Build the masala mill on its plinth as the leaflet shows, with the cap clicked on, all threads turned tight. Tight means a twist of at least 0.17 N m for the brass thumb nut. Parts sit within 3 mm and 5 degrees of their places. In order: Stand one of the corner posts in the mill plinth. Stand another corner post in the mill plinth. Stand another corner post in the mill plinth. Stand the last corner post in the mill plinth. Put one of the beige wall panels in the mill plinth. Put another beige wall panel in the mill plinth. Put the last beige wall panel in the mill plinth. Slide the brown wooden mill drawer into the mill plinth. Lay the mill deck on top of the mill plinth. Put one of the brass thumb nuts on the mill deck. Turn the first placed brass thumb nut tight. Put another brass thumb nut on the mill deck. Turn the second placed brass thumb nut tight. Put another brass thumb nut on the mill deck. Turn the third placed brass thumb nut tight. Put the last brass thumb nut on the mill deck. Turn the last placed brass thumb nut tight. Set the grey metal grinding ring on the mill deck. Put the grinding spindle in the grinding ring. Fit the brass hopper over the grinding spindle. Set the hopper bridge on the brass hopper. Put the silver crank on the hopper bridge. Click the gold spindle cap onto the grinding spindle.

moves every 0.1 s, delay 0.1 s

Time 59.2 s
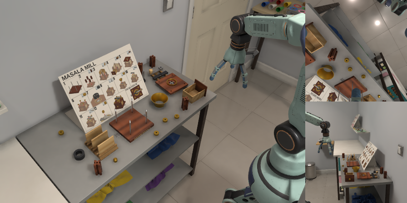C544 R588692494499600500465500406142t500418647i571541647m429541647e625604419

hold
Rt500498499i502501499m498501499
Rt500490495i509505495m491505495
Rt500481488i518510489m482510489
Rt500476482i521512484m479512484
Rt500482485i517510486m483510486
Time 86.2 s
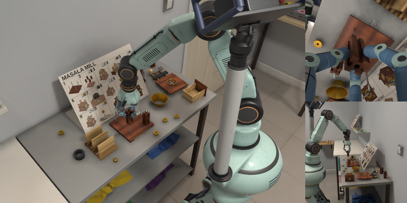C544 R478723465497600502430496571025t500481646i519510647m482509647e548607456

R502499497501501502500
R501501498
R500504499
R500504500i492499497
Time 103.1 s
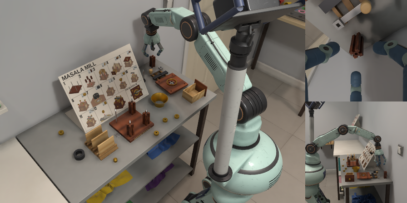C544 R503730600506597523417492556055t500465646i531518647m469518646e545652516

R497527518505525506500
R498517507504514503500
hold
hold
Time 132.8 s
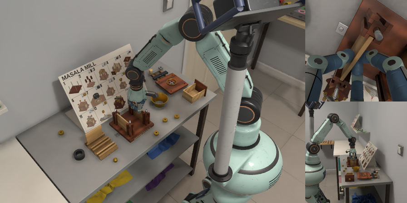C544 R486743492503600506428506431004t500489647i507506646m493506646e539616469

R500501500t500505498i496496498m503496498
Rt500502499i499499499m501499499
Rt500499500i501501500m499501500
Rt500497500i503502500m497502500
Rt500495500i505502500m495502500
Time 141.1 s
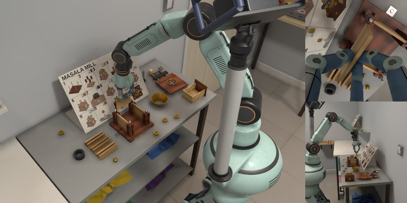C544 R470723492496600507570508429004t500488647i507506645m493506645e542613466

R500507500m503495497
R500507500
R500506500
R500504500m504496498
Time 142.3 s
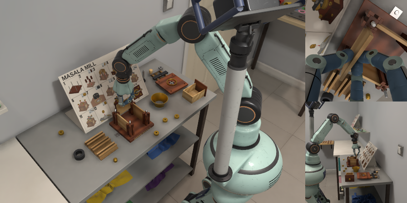C544 R470735491496600507570508429004t500488647i507506645m493506646e536617467

R500524500
R500518500
R501512500
R500505500
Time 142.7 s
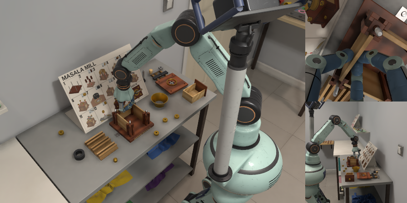C544 R470743491496600507570508429004t500488647i507506645m493506646e533621468

R500502500
hold
hold
hold
Rt500504498i497497498m503497498
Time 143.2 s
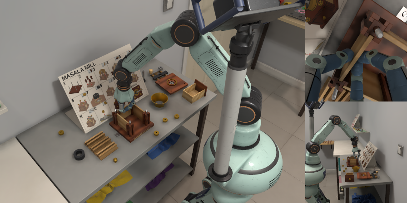C544 R470743491496600507570508429004t500488647i507506645m493505646e533621469

Rt500501499i499499499m501499499
Rt500499500i501501500m499501500
Rt500497500i503502500m497502500
Rt500495500i505503500m495503500
Rt500494500i508503501m492504501
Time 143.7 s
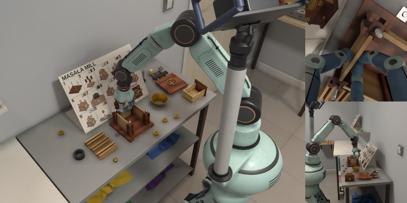C544 R470744491496600507570508429008t500485647i509507645m492507645e532621469

Rt500496500m493502501
Rt500499500m495501501
hold
hold
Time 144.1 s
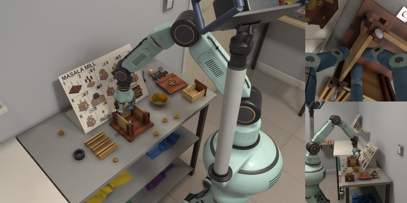C544 R470744491496600507570508429021t500481647i515509646m484509646e532621469

R501486499500502501500t500490500i509505500m491505500
R503472499500507501500
R509467501499520501500
R514469505498533502500m496502500
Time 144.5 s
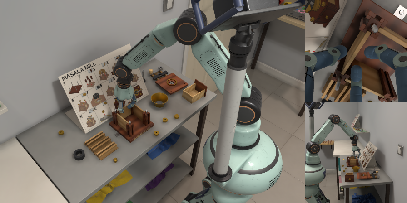C544 R471736491495600508563509423037t500472647i522513646m478513646e538616467

R521474510497538502500
R527480514497539502500
R530487516498540502500
R532492517498540502500i501500500
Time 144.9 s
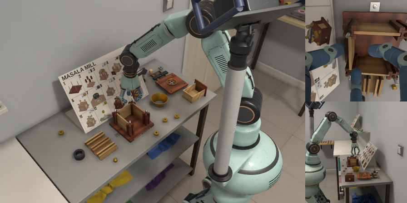C544 R480726496495600506511507401042t500471647i524514646m475514646e548609467

R532495518498539502500
R532497519498540501500
R532499519498540501500
R532500518498540501500
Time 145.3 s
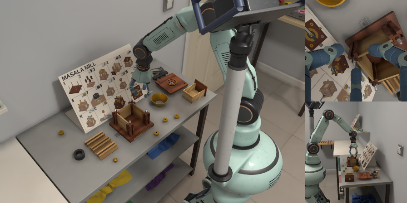C544 R495724504496600505452503412042t500471647i525514646m475514646e557605469

R532500518498539501500
R532500519499539501500
R532500519499540501500
R532500518498539501500
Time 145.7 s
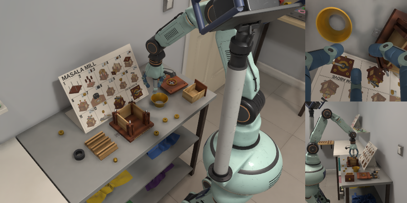C544 R509724512497600505411499455042t500471647i525515646m475514646e563603470

R532500518498539501500
R532500518499539501500
R532500519499540501500
R532501518499540500500
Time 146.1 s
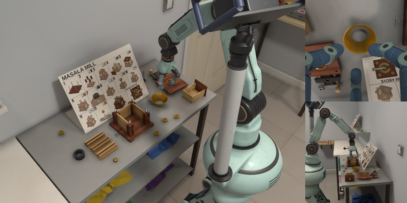C544 R523724520497600504401497513042t500471647i525515646m475514646e568602471

R532500519499540500500
R532500519499539500500
R532500518499539500500
R532500518499540500500
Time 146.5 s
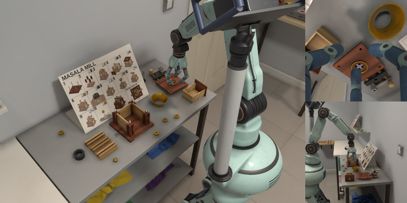C544 R537724529498600503426497567042t500471647i525515646m475514646e572602474

R532500518499540501500
R533501518499540500500
R533502519499540500500
R532504519500539500500
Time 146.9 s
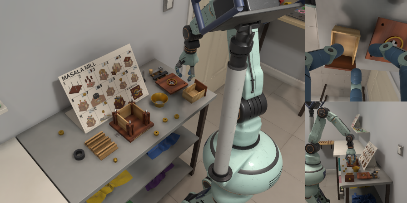C544 R551724537499600501478498597042t500471647i525515646m475514646e576602477

R531506518500539500500
R530510517499539499500
R528516516499540499500
R524521515500539499500
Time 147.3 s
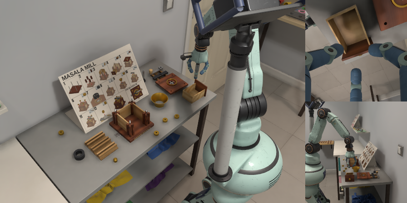C544 R564728545499600500537500593042t500471647i525515646m475514646e579605485

R517525510500535500500
R509526505500529500500
R503517502500517499500
R501506500
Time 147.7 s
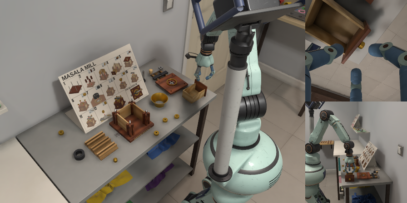C544 R571738549500600499576501565042t500471647i525514646m475514646e579609493

hold
hold
R501508499t500505500i496498500m504498500
R502516498
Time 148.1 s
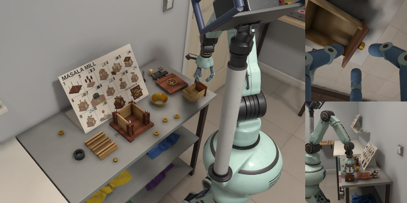C544 R571739549500600500577500564042t500471647i525514646m475514646e579610494

R502520498m504498500
R501518500501500501500t500503499i497498499m503498499
R500512500t500506497i493496497m507496497
Rt500501500i499500500m500500501
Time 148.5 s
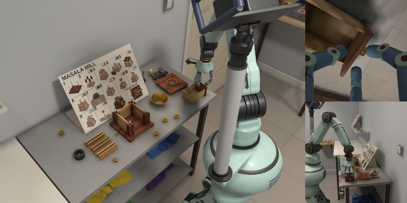C544 R572747548499600500577500564032t500476646i521512646m480512646e578613498

Rt500499501m499501501
Rt500501502i499500502m501499502
Rt500504500i498498501m504498500
Rt500505500i497498500
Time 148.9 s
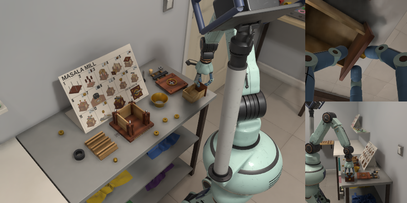C544 R572747548499600501577500564028t500478647i519511646m481511647e578613498

Rt500505500i496497500m505497500
Rt500505500i496498500m504497500
Rt500505500i496498500m504497500
Rt500505500i496497500m505497500
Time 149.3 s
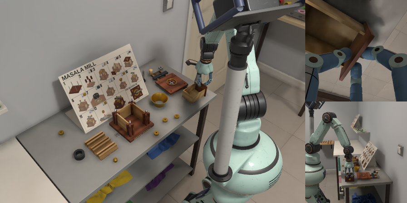C544 R572747548499600501577500564015t500486647i514508647m487507647e578613498

Rt500505500i496497500m505497500
Rt500500499i496497500m501500500
Rt500499499i495497499
R500501500i495497499m499500499
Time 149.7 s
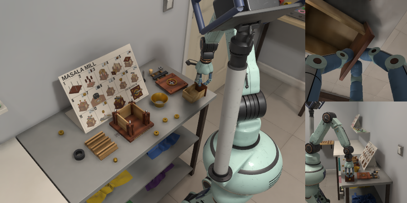C544 R572747548499600501577500564010t500486647i511506647m489507647e578613498

Ri495497500
Ri499499500m501499500
Rt500504498i496497497m506496497
Rt500508497i492494494m510494495
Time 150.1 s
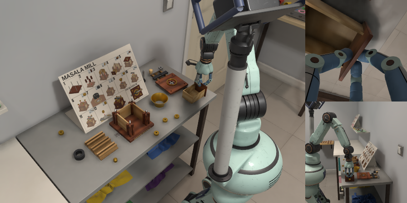C544 R572747548499600501577500564007t500486646i508505647m490506646e578613498

Rt500510495i489493492m512493493
Ri491493494m508494495
Rt500510495
hold
Ri492492494
hold
R500497500
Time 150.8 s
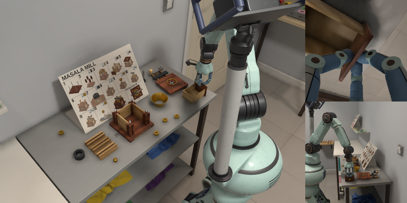C544 R572747548499600501577500564003t500487646i506505645m493505645e578613498

R500485500500496500500
R500471500500490500500
R500458500500481500500m506493496
R501449500500472500500
